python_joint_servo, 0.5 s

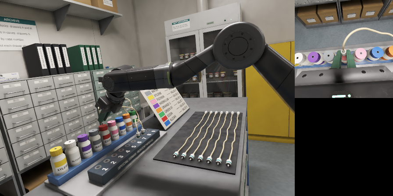R joints -8 53 37 -7 48 11, 886 28 158, 67 0 -74, 0 -100 0, 13. Torso joints 339. Base. Camera 331 519 356, 53 -82 -19, -85 -52 -13
arm.servo_j([-0.137, 0.921, 0.654, -0.122, 0.843, 0.186])
arm.gripper.move(0.013)
torso.move(0.339)
base.move(0.000, 0.000, 0.000)

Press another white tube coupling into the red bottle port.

arm.servo_j([-0.136, 0.932, 0.703, -0.129, 0.784, 0.195])
arm.gripper.move(0.000)
